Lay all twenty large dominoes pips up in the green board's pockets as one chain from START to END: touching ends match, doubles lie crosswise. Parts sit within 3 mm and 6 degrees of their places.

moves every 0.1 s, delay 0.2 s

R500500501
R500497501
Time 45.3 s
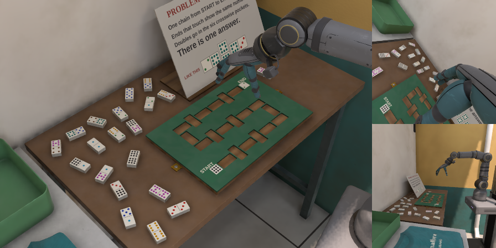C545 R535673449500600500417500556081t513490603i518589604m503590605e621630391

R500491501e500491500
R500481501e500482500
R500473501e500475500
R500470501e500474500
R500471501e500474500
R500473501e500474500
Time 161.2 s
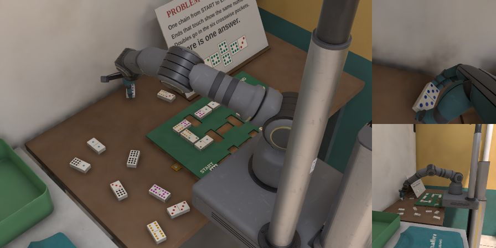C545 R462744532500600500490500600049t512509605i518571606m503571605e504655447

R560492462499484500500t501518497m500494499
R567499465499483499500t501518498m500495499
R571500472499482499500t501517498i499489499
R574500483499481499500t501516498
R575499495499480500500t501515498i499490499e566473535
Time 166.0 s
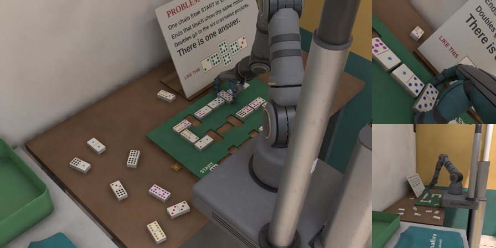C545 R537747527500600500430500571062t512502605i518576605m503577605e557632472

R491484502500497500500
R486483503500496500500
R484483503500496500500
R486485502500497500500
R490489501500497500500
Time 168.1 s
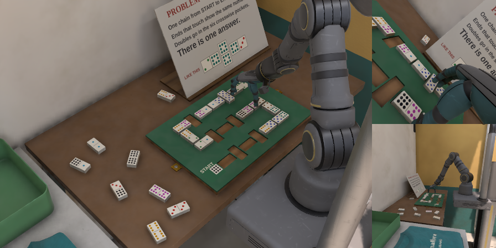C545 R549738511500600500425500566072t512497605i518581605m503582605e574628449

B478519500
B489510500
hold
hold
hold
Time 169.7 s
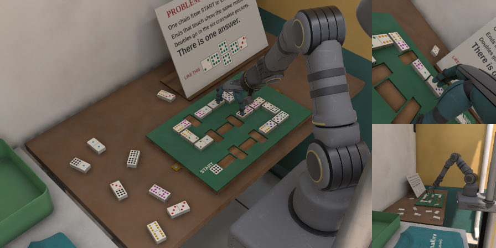C545 R534739506502600502423500564072t512497605i518581605m503582605e566633442

R436499534504495498500
R438499536504495498500
R443500537504495498500
R450503535503496499500
R460509530503496499500
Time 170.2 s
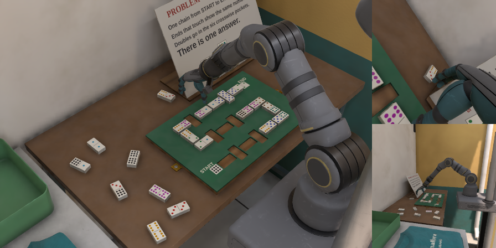C545 R506739520505600507418500557072t512497605i518581605m503582605e547648445

R469514525
R479517517502498500500
R487516511502498500500
R495511506
hold
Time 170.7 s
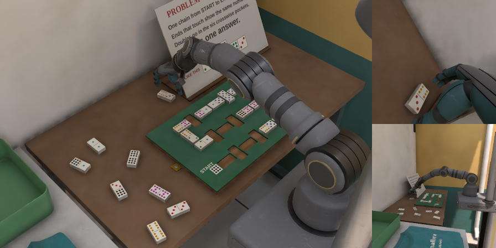C545 R490744531506599509415500553072t512497605i518581605m503582605e541669449

hold
hold
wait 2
R501499501
hold
hold
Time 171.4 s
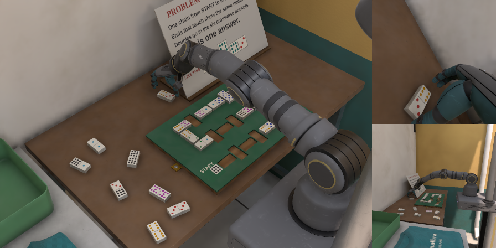C545 R489746532506599511415500552072t512497605i518581605m503582605e541672449

hold
R501508500t500502500i500497500m500497500
R501515500t500508500i500492500m500492500
R501517500t500511500i500488500m500488500
R501513500t500510500i500495500m500490500
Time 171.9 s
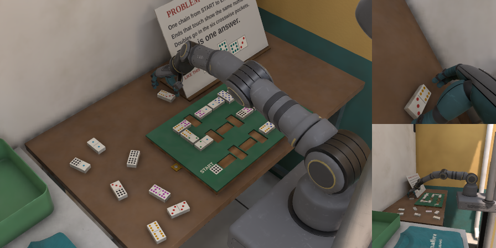C545 R489748532506599511415500552067t512499605i518578605m503579605e541673450

R500506500t500503500i500495500m500495500
Rt500498500i500499500m501500500
Rt501505500i500495500m500498500
Rt501513499i500492499m500496499
Rt501519498i500489499m500494499
Rt501517498
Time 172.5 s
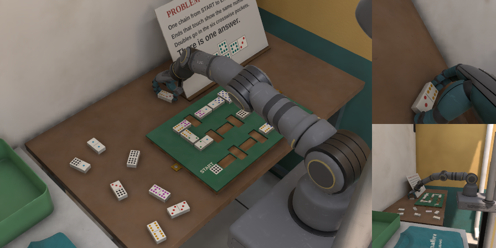C545 R489751532506599511415500552050t513507605i518570605m503570605e542676450

Rt501518498i499487499m500492499
R500497500
R500492500
R502486499t500517498i500488499m500493499
R507479494500501500500t500516498i500489499
R515475487500503500500m501494499e501452491
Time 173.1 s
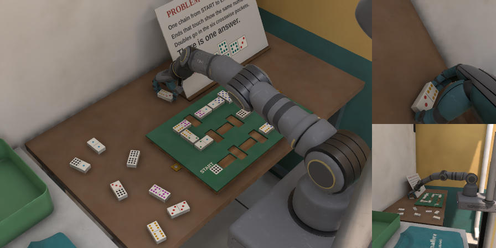C545 R489749532506599511415500552049t513508605i517569605m503569605e541674450

R526472477500506500500t500515498i500490499
R536474467499509500500
R546482458499514500500i500491499
R552492452499519500500t501514499m500495499
R552500453499524499500t501513499i499492499e549450492
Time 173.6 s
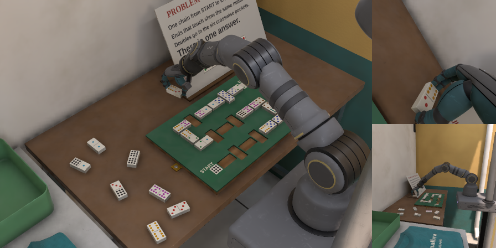C545 R501739522506599510421499561049t512507604i518569605m504569605e545648443

R548502456498527499500t501512499i499493499
R544500460499529499500
R542500461499534499500m500496500
R541500462500538499500t501512500
R539501465500541499500
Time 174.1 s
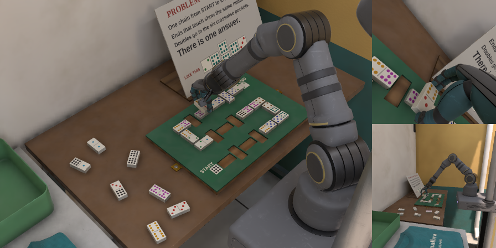C545 R521738503510599506451499587049t512507604i517569605m504569605e565632441

R536501468500542500500
R534500471499542500500t501513499i500492500m500495499
R532500473499542500500t501517498i500490499m500494499
R530500474499543499500t501519498i500488499m500493499
R528501475500542499500t501518498i500489499
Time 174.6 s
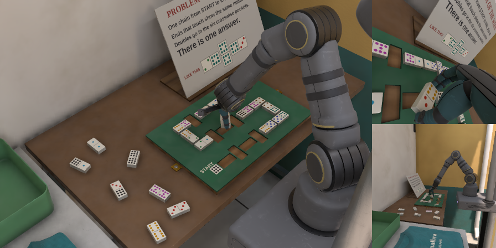C545 R537738488511599499511500599049t513507605i518569605m503569605e565626434

R526500477500539499500t500516498m500494499
R523501481500534500500i500490499
R518504485499528500500t500515499i500491499
R514508489499522500500t501514499m500495499
R509512493500515499500t501513499i499492499e498509511
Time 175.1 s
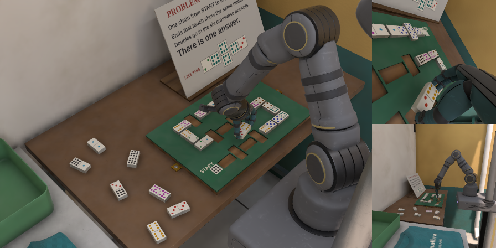C545 R548739478509599493562500579049t512507605i518569605m503569605e564626434

R506514496500509499500
R502515499
R501513500
hold
hold
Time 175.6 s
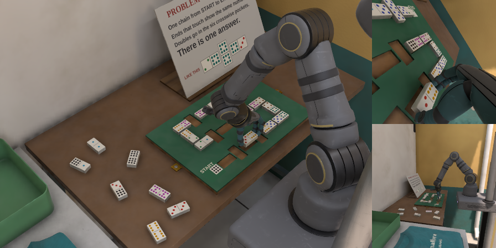C545 R550745476509599491572499569049t512507605i517569605m503569605e562630438

hold
hold
hold
hold
R499500500
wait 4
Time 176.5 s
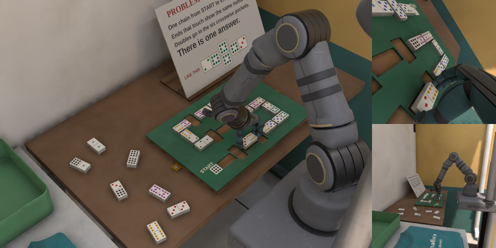C545 R550745476509599492572499569049t512507605i517569605m503569605e562631439

R501500501
R502501501500499500500
R502503501
R502505501
R501506500
R500506500
Rt499513499
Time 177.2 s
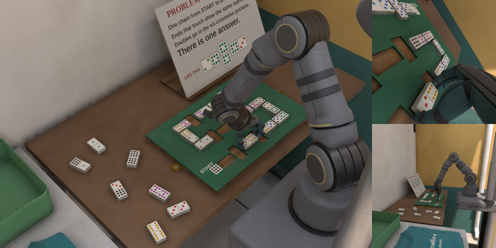C545 R551747476509599492572499570049t512507605i517569605m503569605e561632439

R500501501
hold
hold
R500500500500499500500t500508500i500495500m500497500
Rt500501500i500499500m500499500
R500499500t500499500i500501500m500501500
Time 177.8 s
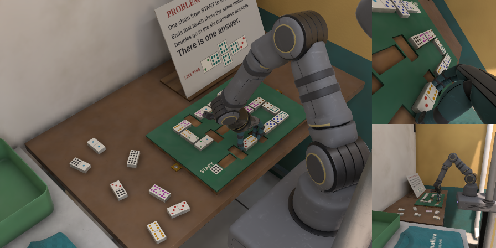C545 R551748477509599492572499570049t511507604i517569605m503569605e561632440

Rt500499500i500502500m500502500
R500498501t500499500i500502500m500503500
R500497501t500498500i500503500m500503500
R500492501t500493500i500508500m500508500
R499487499500499500500t501491500i500510500m500509500
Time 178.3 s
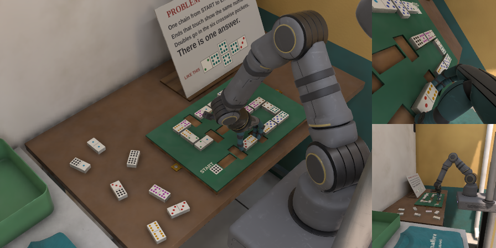C545 R551748477509599492571499571054t512505604i517571605m503572606e561632439

R494480493500496501500t501494500
R488477486500492501500
R478481475500487501500
R470488465501482501500
R461495456501478501500
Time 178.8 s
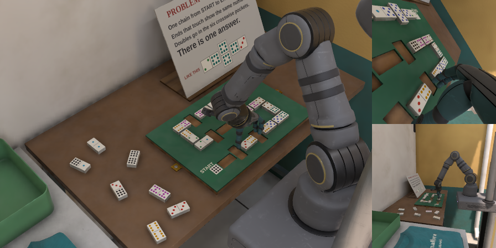C545 R548741474509599493567500575072t512497605i518581605m503581606e563626433

R455498450501474502500e488494482
R452500446501472502500e486497484
R452500445501472503500e485499485
R452500445500472503500
R452500445500472503500
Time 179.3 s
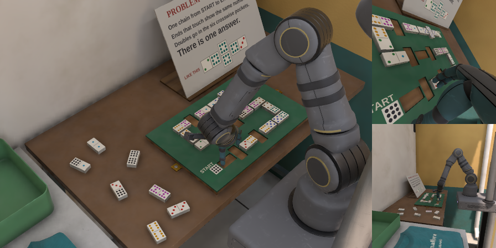C545 R530739453508600498536499593072t512497605i518581605m503581606e557624424

R452500446499471503500
R452500446499471503500
R452500446499471503500
R452500446499472503500e478511493
R455502449499474503500
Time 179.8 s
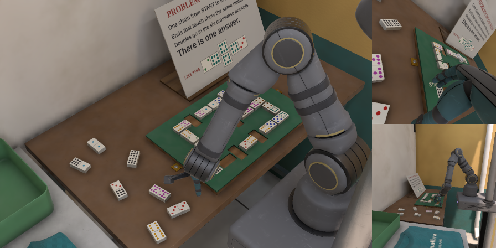C545 R509739429504600501493499600072t512497605i518581605m503581606e548625418

R459504454499476502500
R467509463499480502500
R474514471499484502500
R483517481499490502500
R489516488499494501500
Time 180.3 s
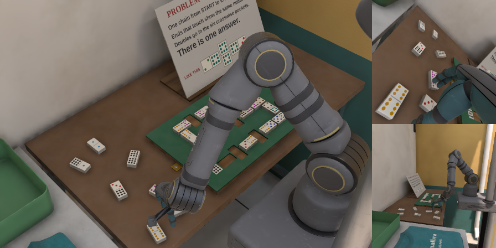C545 R490741408501600501457499590072t512497605i518581605m503581606e538632416

R495510495
hold
R500501501500499501500
R501500501
hold
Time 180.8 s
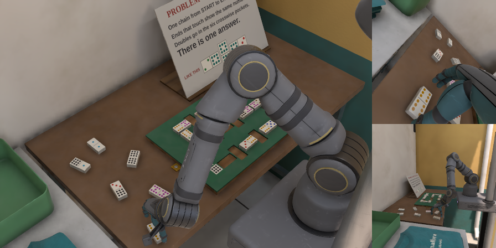C545 R486746404500600500451500587072t512497605i518581605m503581606e534636415

hold
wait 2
R500507501499500499500t500505500i500494500m500495500
R500515501t500511500i500489500m500490500
R500517501t500511500i500488500m500489500
R500513501t500502500i500499500m500500499
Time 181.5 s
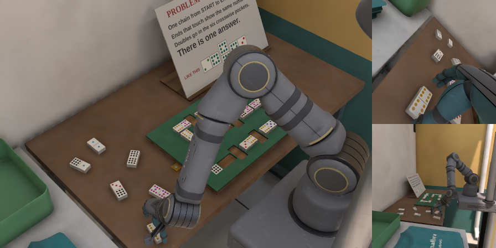C545 R486747404500600500450500587067t513499605i517578605m503579606e533637416

Rt500508500i500495500m500498499
Rt501514499i500491499m500496499
R501500500t501519498i500488499m500493499
Ri500489499
Rt501518498i500487499m500493500
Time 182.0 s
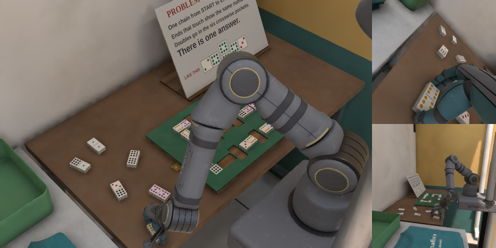C545 R486751404500600500450500587050t513508605i518570605m503571605e531640416

hold
R500499501
R500497501
R500492501
R501486502
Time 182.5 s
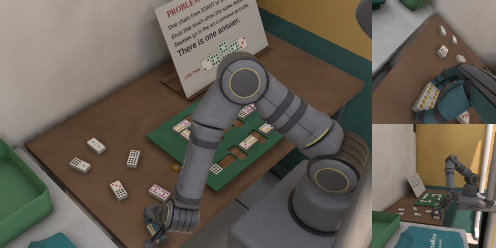C545 R486751404501600500450500587049t513509605i518570605m503571605e531639416

R501480510
R502475519
R502473534500498500500t501517498i499488499
R504475546500497500500
R506483559500496500500e532482516
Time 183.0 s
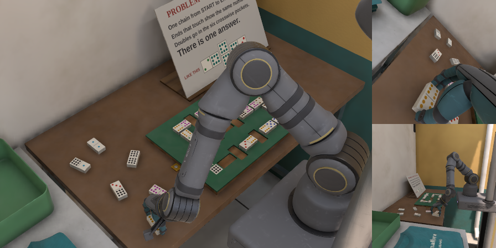C545 R487743409500600500450500586049t513509605i518570605m503571605e538632417

R509491567500496500500
R513497571500496500500
R518499571500496500500
R524500568500496500500
R531500565500496500500
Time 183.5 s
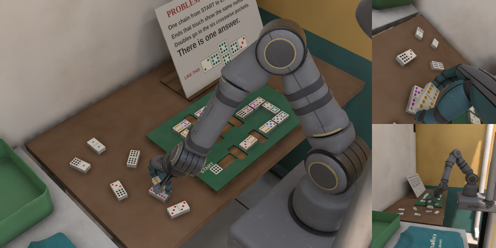C545 R491739437500600500444500583049t513509605i517570605m503570605e551626424

R539499560500495500500
R546499556500495500500
R553500549500495500500
R558500544500496500500e547500519
R562501537500496500500e559503520
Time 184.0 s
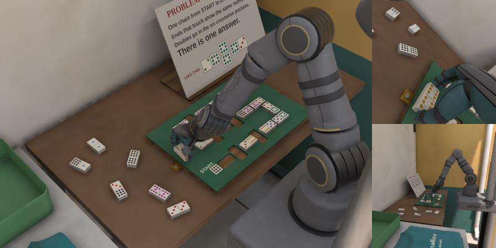C545 R508738463500600500438501579049t513509605i517570605m503570605e564624430

R564500533500496500500e569507517
R567500529500496500500e575510510
R567499526500497500500e575512501
R565499522500497500500e568513493
R559500519500498500500e557513487
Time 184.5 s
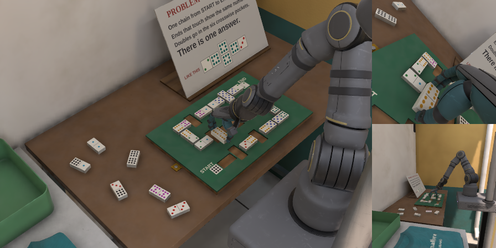C545 R536739477501600500433501575049t513509605i517570605m503570605e593627436

R550503515500498500500
R539507511
R527511507500499500500
R516513505500499500500
R508515503e515516507
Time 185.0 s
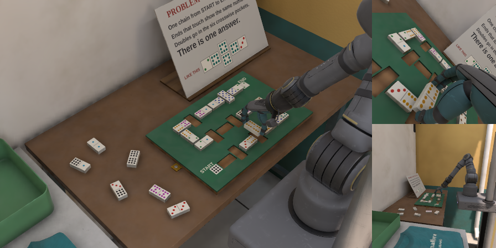C545 R556740484500600500431500573049t513509605i517570605m503570605e612633432

R503514502e512515508
Re508511506
R499504499
R499501500t500517498m501494499
hold
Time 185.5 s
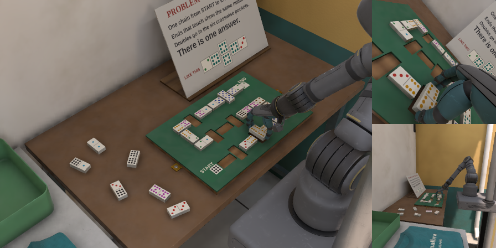C545 R559745484500600500431500572049t513509605i517570605m503570605e616638435

hold
hold
R499501500
R499502501
R499504501
R500506501
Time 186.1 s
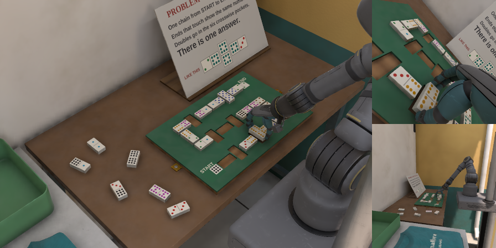C545 R558746484500600500431500572049t512509605i517570605m504570605e616639435

R500506500e506509502
hold
hold
hold
Rt500515498i500490499m500495499
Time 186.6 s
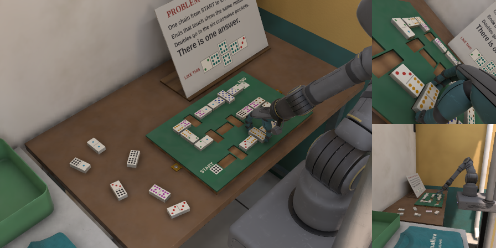C545 R558748484500600500431500572049t512509605i517570605m504570605e618641436

R500500501500499500500t500507500i500495500m500498500
Rt500499500i500501500m500501500
R500499501e502501499
R500498500t500499500i500502500m500502500e502501498
R500496500t500498500i500502500m500503500e502499497
R500492500t500496500i500504500m500504500e498494496
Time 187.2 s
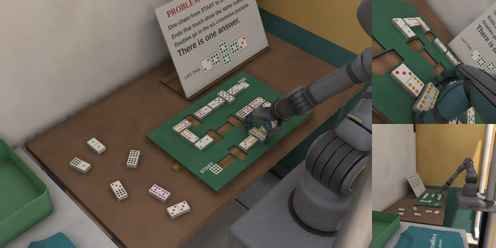C545 R558748484500600500430500571052t513506605i518571605m504572605e619641436

R498487500t500491500i500509500m500509500e494488494
R490480498e487481492
R480477494499499500500i500506500e481478493
R465481488500498500500e479484500
R453490484500497500500e480494510
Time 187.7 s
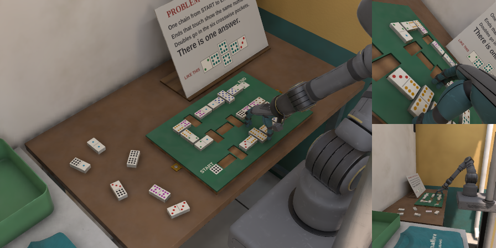C545 R557742484500600500430500571070t513498605i518580606m504581605e615636433

R441496478500496500500e479504521
R433499474500496500500e474509528
R430499469500496500500
R429500465500496500500
R432500461500495501500
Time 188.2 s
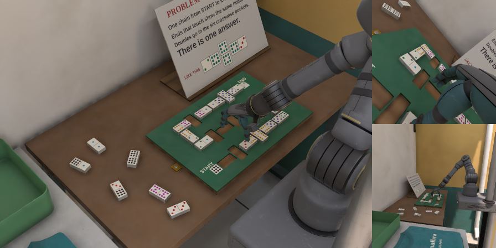C545 R534739475501600500427501568072t513497605i518582606m504581605e604636442

R435500457500495501500e454512523
R440499452500495501500e448508516
R444499448500495500500
R451501446500495500500
R458504449500496500500
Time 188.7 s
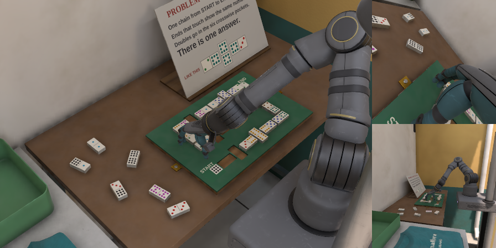C545 R505739457500600500422500563072t513497605i518582606m504581605e584641451

R467509457500497500500
R475514465499497500500
R484517476
R491516485500498501500
R495510493
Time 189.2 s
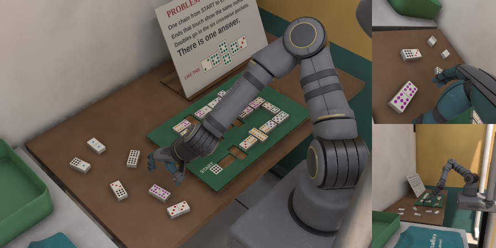C545 R489742437501600500419501558072t513497605i518582606m504581605e566648454

hold
R500501500
hold
hold
R500508500t500502500i500498500m500497500
R500515500t500507500i500492500m500492500
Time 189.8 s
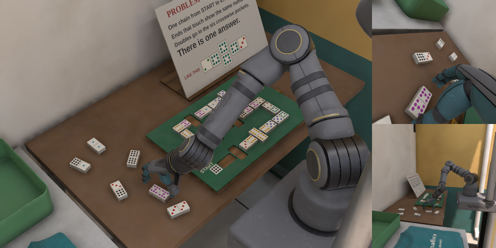C545 R487746434500600500418500557072t513497605i518582606m504581605e563651454

R500517500t500511500i500489500m500488500
R500512501t500510500i500490500m500490500
Rt500503500i500497500m500495500
R501502500t500498500i500501500m500499500
R501501500t500505500i500497500m500498500
